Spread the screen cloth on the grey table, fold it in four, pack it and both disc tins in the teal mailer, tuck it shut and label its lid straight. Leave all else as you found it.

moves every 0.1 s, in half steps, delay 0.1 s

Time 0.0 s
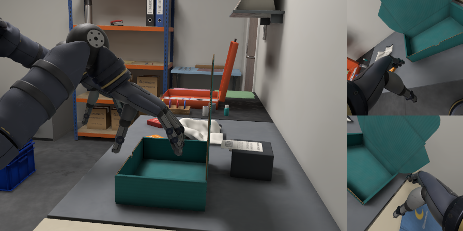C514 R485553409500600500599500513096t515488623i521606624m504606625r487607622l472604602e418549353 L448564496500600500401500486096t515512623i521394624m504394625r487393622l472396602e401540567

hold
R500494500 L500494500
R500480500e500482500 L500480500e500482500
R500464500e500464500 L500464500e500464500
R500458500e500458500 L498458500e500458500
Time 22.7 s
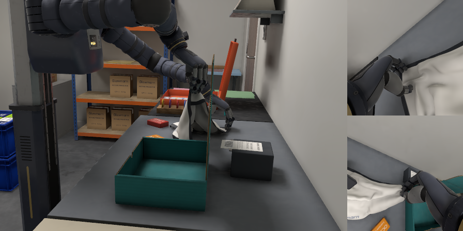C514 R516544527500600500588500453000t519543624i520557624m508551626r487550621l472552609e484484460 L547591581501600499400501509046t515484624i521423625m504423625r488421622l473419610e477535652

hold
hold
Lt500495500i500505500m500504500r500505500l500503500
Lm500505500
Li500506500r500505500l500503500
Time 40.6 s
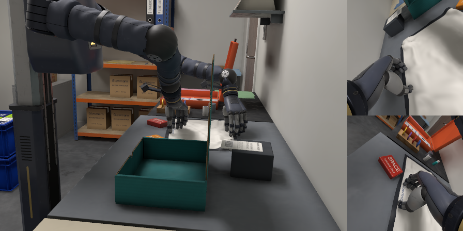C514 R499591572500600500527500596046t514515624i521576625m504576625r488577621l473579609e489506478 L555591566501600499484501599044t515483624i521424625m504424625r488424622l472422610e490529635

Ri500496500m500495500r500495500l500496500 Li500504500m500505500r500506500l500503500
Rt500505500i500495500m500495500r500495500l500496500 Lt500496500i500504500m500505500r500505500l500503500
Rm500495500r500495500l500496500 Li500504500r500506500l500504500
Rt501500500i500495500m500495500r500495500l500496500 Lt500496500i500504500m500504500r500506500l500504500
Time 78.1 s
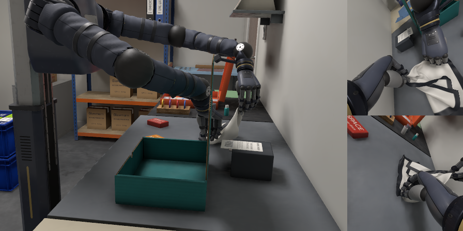C514 R528590539501600500547500588000t515545625i520558625m504551626r487549621l472550609e474520455 L561564550500600500497500600000t515461625i521447627m504450627r487453621l472451609e503503622

Rt506542475
R497508496
R497490496
R498472498
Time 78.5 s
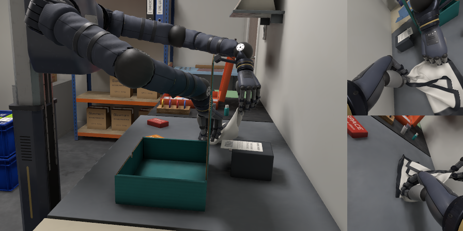C514 R528590539500600500547500588000t516546625i521557625m506552626r487547622l472550609e474520454 L562564550500600500497500600000t515461625i521447627m504450627r487453621l472451609e503503622

R500462500
R498466500m499485492
R498480500t506536478
hold
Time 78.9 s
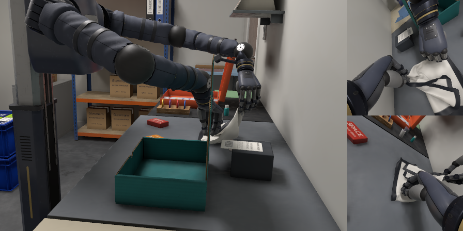C514 R528583539500600500547500588000t515551623i521556625m505548625r487547622l472550609e474517453 L562564550500600500497500600000t515461625i521447627m504450627r487453621l472451609e503503622

Rt506535478l500499500
Rt501497500i499496499m501502501r500504500l500503500
Rm501502500
Rr500503500
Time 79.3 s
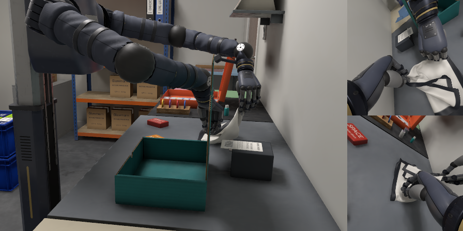C514 R528583539500600500547500588000t515551623i521559626m504547624r487549622l472551609e474517453 L562564550500600500497500600000t515461625i521447627m504450627r487453621l472451609e503503622

R498498502t504529482i498479491m501494496
R493482516t503522488i499484494m500496498 L500490510
R484460534500498500500t502513493i502489496m499499499 L498476521
R477442549500494500500t500503497i504493498m499502501 L497464529
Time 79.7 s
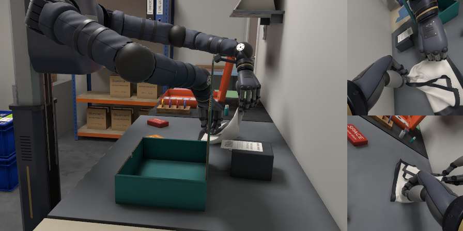C514 R527580541500600500547500588000t516551622i519559626m504546623r487551622l472553609e476515454 L562562551500600500497500600000t515461625i521447627m504450627r487453621l472451609e503502625

R474430558500494500500t499494501i501498500m499504502e524468522 L498460535
R473428560500494500500t499495501e528464527 L498458535
R471430560500494500500 L498458535
R471430560500494500500t499497500m500503501 L498458535
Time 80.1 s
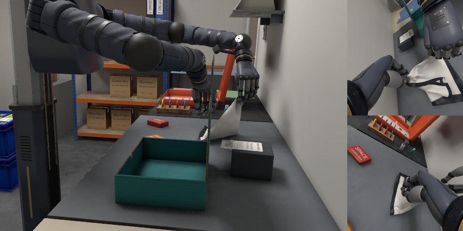C514 R521565554500600500543500590000t516548622i522558626m504547624r487551622l472553609e481509460 L561553559501600500497500600000t515461625i521447627m504450627r487453621l472451609e502498632

R473428560500494500500m500502501 L497458537e491474530
R474434568500494500500 L498462545e490474532
R476446576500494500500i499499499 L500470555
R479460585 L502480567
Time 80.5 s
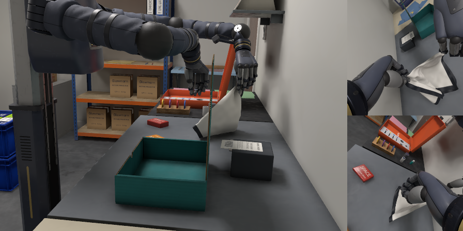C514 R515550569500600500539500592000t516547621i522558626m504548624r487551622l472553609e487502471 L561545568501600500497500600000t515461625i521447627m504450627r487453621l472451609e500493639

R484470590500498500500 L504488577500498502500
R487482594i500498500e518486586 L503494583
R487486596e513486591 L504496585500498500500
R488488590500498500500e508486584 L505498580500498500500
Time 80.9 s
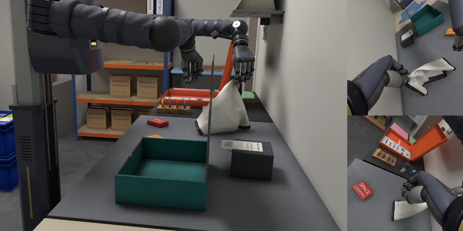C514 R512544589500600500537500593000t516547621i521558626m504548624r487551622l472553609e492499490 L562542585500600500495500600000t515461625i521447627m504450627r487453621l472451609e495493649

R489492581i500498499 L503498573500498500500
R492492565 L502498557
R494492544t499499501 L503498540e492494512
R498496521 L502500520
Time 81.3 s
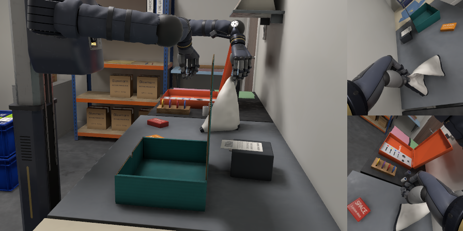C514 R510542605499600499536501593000t516546621i521557626m504548624r487551622l472553609e492497503 L563542599500600499494501600000t515461625i521447627m504450627r487453621l472451609e493494653

hold
Ri499498499
hold
Rt498499500
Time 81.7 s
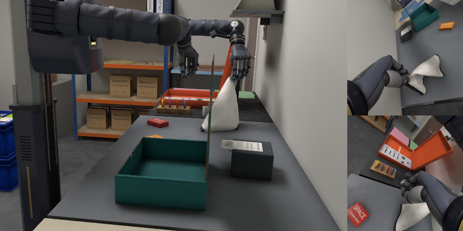C514 R510542607500600499536501593000t516547622i521557625m504548624r487551622l472553609e492497505 L563542601500600500494500600000t515461625i521447627m504450627r487453621l472451609e492493654

L500498500500498500500
hold
hold
hold
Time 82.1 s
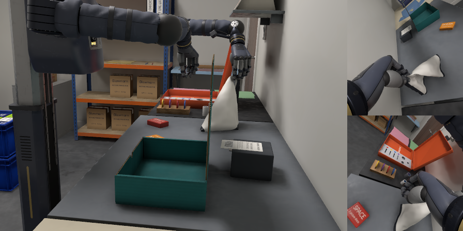C514 R510542607500600500536501593000t515547622i521557625m504548624r487551622l472553609e492497505 L563542602500600500493500600000t515461625i521447627m504450627r487453621l472451609e492493654

hold
hold
hold
hold
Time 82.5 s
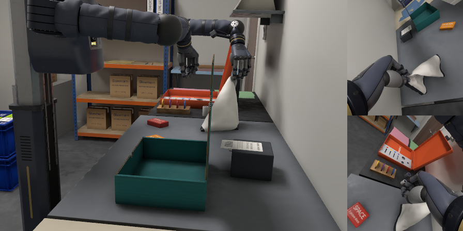C514 R510542607500600500536500593000t515547622i521557625m504548624r487551622l472553609e492497505 L564542602500600500493500600000t515461625i521447627m504450627r487453621l472451609e492493654

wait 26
R511522496500502500500t499498501r500501500l500501500 L511514492500494500500
R522546490500504500500t498490503i500505501m499510502r500508501l499508501 L522528486500486500500
R530560486502506500500t498477503i500514501m499518502r500514501l499516501 L527534481500482500500
R532562484502508500500t498471501i500518500m500524500r500525500l499521500 L530536478500480500500
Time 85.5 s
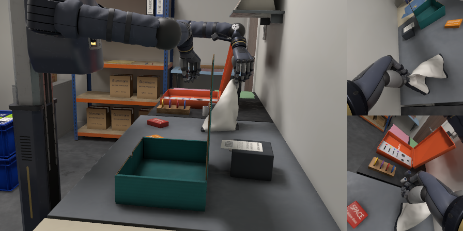C514 R514550606500600500539500592008t514537624i521563626m503557626r487559623l471561610e491502504 L567547599500600499484501599000t515461625i521447627m504450627r487453621l472451609e494495651

R532562484500510500500m501517499r500518499l501514499 L530540478500480500500
R534560484500508500500t501489499m501511499l501509499 L529544478500478500500
R537560483500506500500t501497500l501505499 L529550478502476500500
R539556482500504498500e496522499 L530554476502474498500e511516473
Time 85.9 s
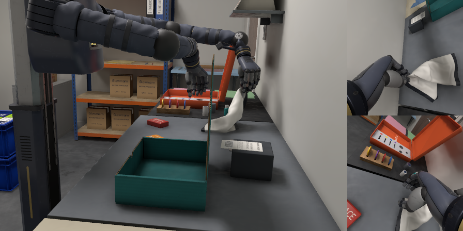C514 R522564602499600500544500590044t514517624i521576625m504576625r487576622l472577609e490510503 L574557594499600500468500595000t515461625i521447627m504450627r487453621l472451609e496500645

R541552480500504498500t501501501 L527558472500474498500e511520473
R539548480500504500500 L524556475500474498500e511524473
R532538486 L521548480500478500500e505520475
R522526490500502500500 L514534485500484500500
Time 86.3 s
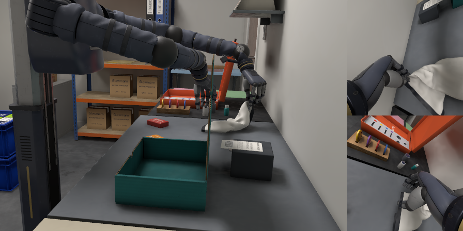C514 R529574598499600500547501588044t515517625i521576625m504576625r487576622l472578609e489513503 L579568589500600500452500588000t515460625i521447627m504450627r487453621l472451609e498503640

R511512494 L507516493500492498500
R502504500 L502504498
R500500500
hold
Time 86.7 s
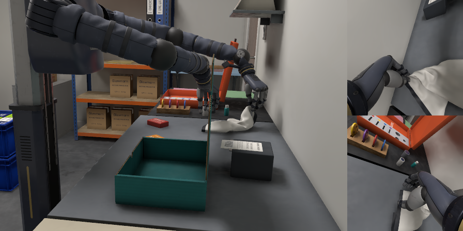C514 R532577597499600500547500588044t515518625i521576625m504576625r487576622l472578609e488515504 L581571588500600500448500585000t515460625i521447627m504450627r487453621l472451609e499505637

hold
hold
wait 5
R519516503t500501500i500499500m500499500r500499500l500499500
R538534505500496500500
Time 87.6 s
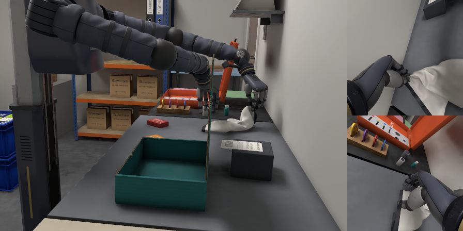C514 R532577597500600500547500588044t515518625i521576625m504576625r487576622l472578609e488515504 L581571588500600500448500585000t515460625i521447627m504450627r487453621l472451609e499505637

R546546508
R546548508500496498500
R529538505
R512528500
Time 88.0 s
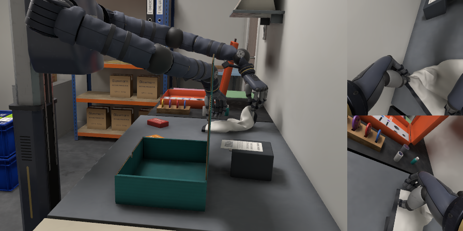C514 R541586598499600500545501589042t515518625i521575625m504575625r487576622l472577609e485520515 L581571588500600500448500585000t515460625i521447627m504450627r487453621l472451609e499505637

R504522499
R502520500 L500500498
hold
R500512498
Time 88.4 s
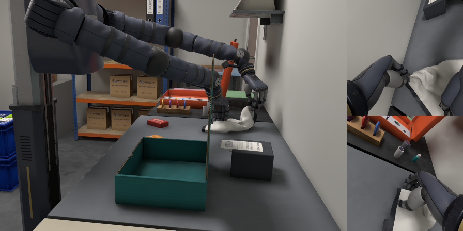C514 R543590599500600500544500590043t515517625i521575625m504575625r487576622l472577609e483522520 L580571587500600500448500585000t515460625i521447627m504450627r487453621l472451609e499505637

Rt501502499
R500512498
Rt501503500
hold
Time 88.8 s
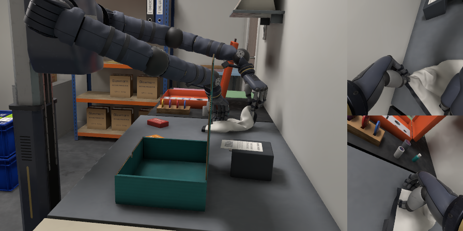C514 R543590599500600499544501590043t515517624i521575625m504575625r487576622l472577609e483522520 L580571587500600500448500585000t515460625i521447627m504450627r487453621l472451609e499505637

Rt501505500i500495500m500496500r500495500l501494500
hold
Rt500505500i500495500m500495500r500495500l500494500
Rt501500500i500495500m500496500r500495500l500495500
Ri500495500m500496500r500495500l500495500
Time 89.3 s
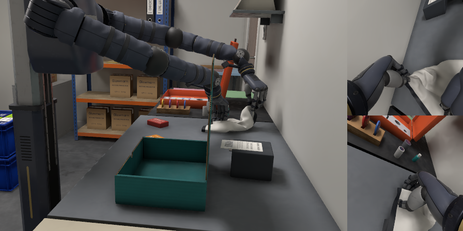C514 R543590599500600499544501590037t514518624i521570625m504570625r487570622l472571609e483522520 L580571587500600500448500585000t515460625i521447627m504450627r487453621l472451609e499505637

Ri500495500m500496500r500495500l500495500
Ri500495500m500496500r500495500l500495500
Ri500495500m500496500r500495500l500495500
Ri500495500m500496500r500494500l500495500
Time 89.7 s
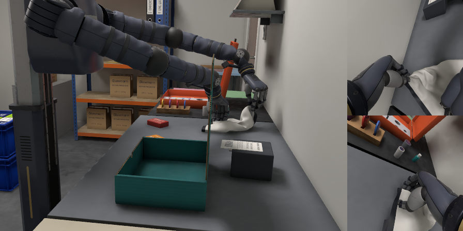C514 R543590599500600499544501590032t514517624i521563626m504565625r487564622l472564609e483522520 L580571587500600500448500585000t515460625i521446627m504450627r487453621l472451609e499505637

Ri500494500m500495501r500494500l500495500
Ri500494500r500494500l500495500
Ri500494500m500495500r500494500l500495500
Ri500494500m500494500r500494500l500495500
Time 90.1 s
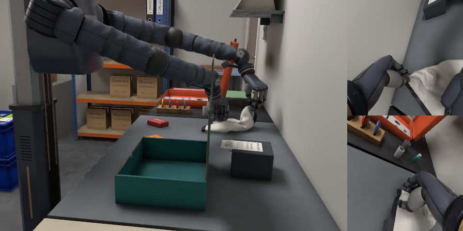C514 R543590599500600499544501590027t514517624i521557626m504560626r487557622l472559609e483522520 L580571587500600500448500585000t515460625i521446627m504450627r487453621l472451609e499505637

Ri500494499m500494499r500494500l500495500
Ri500493499m500494500r500494500l500495500
Ri500495499m500494500r501495499l500495500
Rm500495500
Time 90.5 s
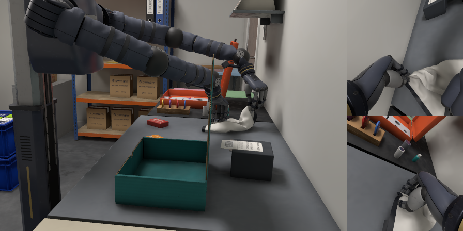C514 R543590599500600499544501590019t514517624i521549625m504553626r487549622l472552609e483522520 L580571587500600500448500585000t515460625i521446627m504450627r487453621l472451609e499505637

Rt501507500i500499500m500499499
Rt502525496i499491496m501495497
Rt504540488i498483492m501491495
Rt505544482i498480489m501489494
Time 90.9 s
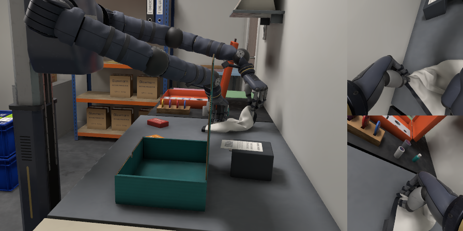C514 R543590598500600499544501590003t515527623i520544623m504547624r488547621l472549609e482522520 L580571587500600500448500585000t515460625i521446627m504450627r487453621l472451609e499505637

Rt505537483m501490495
R500504500t505537483m501491496
R500484498t505538482
R500468498t505538482
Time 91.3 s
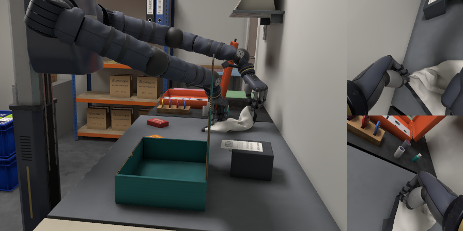C514 R543590599500600499544501590000t515532623i520545624m504544623r488547621l472549609e483521519 L581571587500600500448500585000t515460625i521446627m504450627r487453621l472451609e499505637

R500462500t505538481
R500468500
R500484500
hold
